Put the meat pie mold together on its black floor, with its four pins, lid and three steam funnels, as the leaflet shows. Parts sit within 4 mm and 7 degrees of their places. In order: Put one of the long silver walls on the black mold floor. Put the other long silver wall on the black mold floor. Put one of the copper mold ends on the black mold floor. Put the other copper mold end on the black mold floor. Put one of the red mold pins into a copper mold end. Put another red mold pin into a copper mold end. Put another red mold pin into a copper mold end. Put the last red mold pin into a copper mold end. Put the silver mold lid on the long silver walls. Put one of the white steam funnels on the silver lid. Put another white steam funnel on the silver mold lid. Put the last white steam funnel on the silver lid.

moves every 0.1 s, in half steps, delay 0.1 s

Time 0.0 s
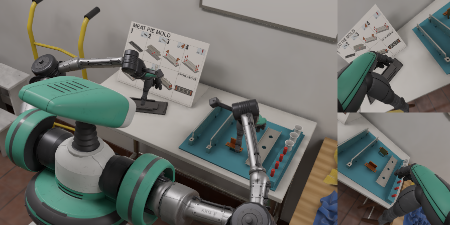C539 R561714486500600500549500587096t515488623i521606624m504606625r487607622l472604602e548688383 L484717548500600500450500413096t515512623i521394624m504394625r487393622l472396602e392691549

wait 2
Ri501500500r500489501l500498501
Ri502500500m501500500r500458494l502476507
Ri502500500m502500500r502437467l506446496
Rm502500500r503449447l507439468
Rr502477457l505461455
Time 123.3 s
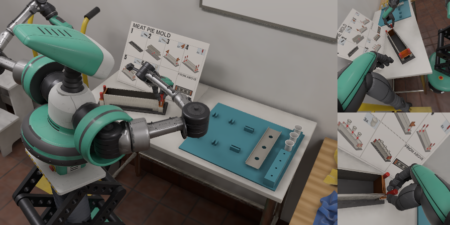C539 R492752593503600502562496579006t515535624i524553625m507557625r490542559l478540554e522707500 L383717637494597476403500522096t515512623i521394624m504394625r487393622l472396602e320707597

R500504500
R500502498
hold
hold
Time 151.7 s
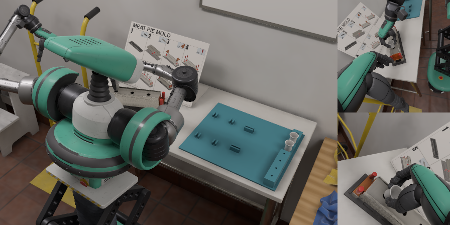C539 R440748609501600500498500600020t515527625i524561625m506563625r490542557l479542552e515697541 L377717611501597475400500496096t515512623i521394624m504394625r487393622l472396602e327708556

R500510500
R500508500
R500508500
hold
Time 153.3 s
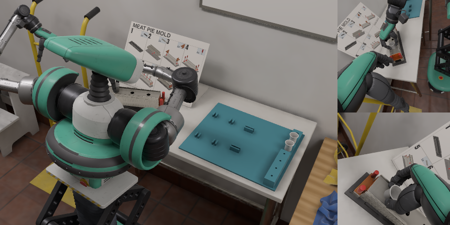C539 R440751609501600500498500600030t515523625i524566625m506569626r490542558l479541552e515698541 L377717611501597476400500496096t515512623i521394624m504394625r487393622l472396602e327708556

Ri500503500l500499503
Rt500501500r500501503
Rr500500502l500500502
R500488500r500500502
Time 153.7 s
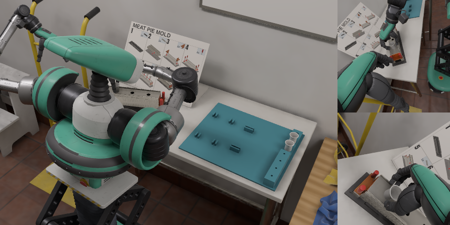C539 R440751609501600500498500600039t515520625i524573625m506573626r490540564l478540556e515698541 L377717611501597475400500496096t515512623i521394624m504394625r487393622l472396602e327708556

R500464498r500500502
R514450495500502498500t500495500i500505500m500504500l501500501e509472491
R535450487500506498500t500494500m500505500e525470484
R560462479500512500500e546478474
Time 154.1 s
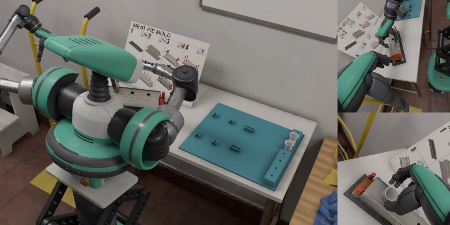C539 R441744608501600500499500600040t515520625i524574626m506574626r490540566l478540558e515695540 L377717611501597475400500496096t515512623i521394624m504394625r487393622l472396602e327708556

R586484470500518502500i500502500l500499501e563488464
R599496465500520500500
R601500465498520500500
R601500465498520500500
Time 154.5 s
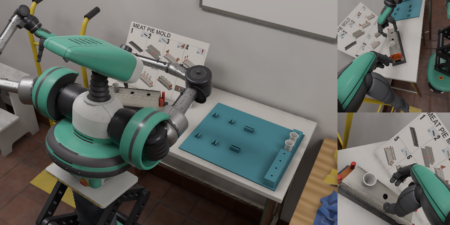C539 R455740603501600501509499600049t515515625i524578625m506578626r490540566l479539559e528692532 L377717611501597475400500496096t515512623i521394624m504394625r487393622l472396602e327708556

R601500465498520500500
R601500465500522498500e559500439
R601500465500522498500e551496437
R601500465498520500500e550500431
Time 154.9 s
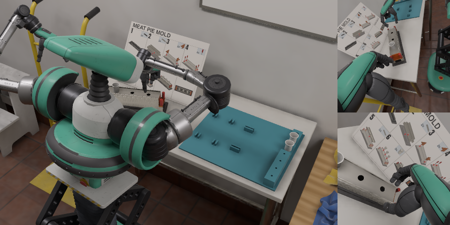C539 R480740595501600501526499597049t515515625i524579626m506578626r490540566l479539559e543693520 L377717611501597475400500496096t515512623i521394624m504394625r487393622l472396602e327708556

R601500463498520500500e548506428
R601500463498520500500e540506428
R601498465500520500500e534506427
R601498465500522498500e530506427
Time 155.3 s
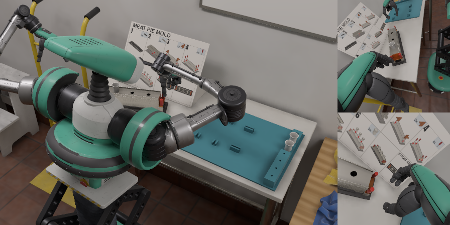C539 R502740587500600500540500591049t515515625i524579626m506578626r490540566l479539559e553694504 L377717611501597475400500496096t515512623i521394624m504394625r487393622l472396602e327708556

R599500463498522498500e526508427
R599500465498520500500e520510430
R599500465500520500500e514510432
R601502465500520500500e510512435
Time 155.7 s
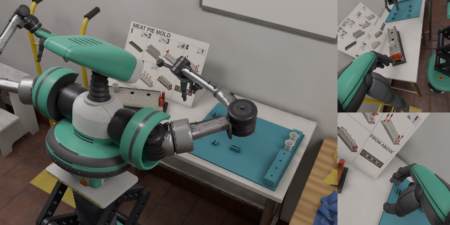C539 R524739580500600500554500584049t515515625i524579626m506578626r490540566l478539559e558696488 L377717611501597475400500496096t515512623i521394624m504394625r487393622l472396602e327708556

R601500465500520500500e507508437
R599500463500522500500
R599498463500522498500
R599498465500520498500
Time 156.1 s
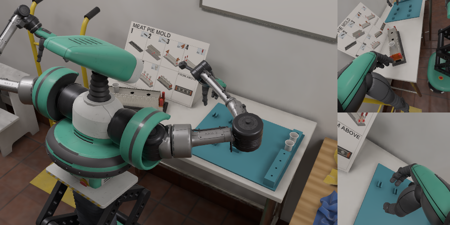C539 R546740572500600500567500574049t515515625i524579626m506578626r490540566l479539559e560698473 L377717611501597475400500496096t515512623i521394624m504394625r487393622l472396602e327708556

R599500465500520500500
R601500465500520500500
R599498465500520498500
R599498465500522498500e496496476
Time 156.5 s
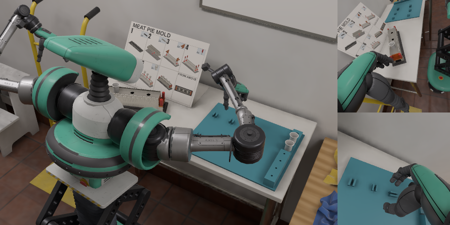C539 R568740564500600500577500563049t515515625i524579626m506578626r490540566l479539559e560701464 L377717611501597475400500496096t515512623i521394624m504394625r487393622l472396602e327708556

R599500465500522500500
R599500463500520500500
R599500463500520500500
R599498465500520498500
